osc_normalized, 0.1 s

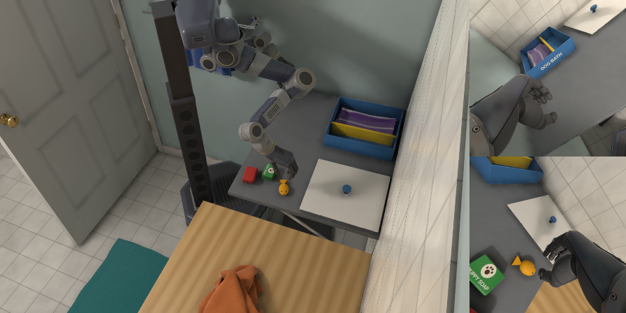R 191 -520 112, -2 -10 -99, 94 -33 1, 26, tips 15 26 124, 21 68 125, 4 67 125, -12 68 121, -27 69 109. L 366 -32 122, 0 -10 -99, -73 68 -7, 26, tips 15 -26 124, 21 -68 125, 4 -68 125, -13 -68 122, -27 -70 109. Base. Camera -144 -1450 1275, 11 67 -73, 97 -24 -7

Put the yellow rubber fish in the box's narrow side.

[-0.003, -0.011, -0.006, 0.000, 0.000, 0.000, 0.46, 0.000, 0.000, 0.000, 0.000, 0.000, 0.000, 0.000, 0.000, 0.000, 0.000, 0.000, 0.000, 0.000, 0.000, 0.000, -0.003, -0.011, 0.001, 0.004, 0.000, 0.000, 0.46, 0.000, 0.000, 0.000, 0.000, 0.000, 0.000, 0.000, 0.000, 0.000, 0.000, 0.000, 0.000, 0.000, 0.000, 0.000, -0.001, -0.008, 0.001]
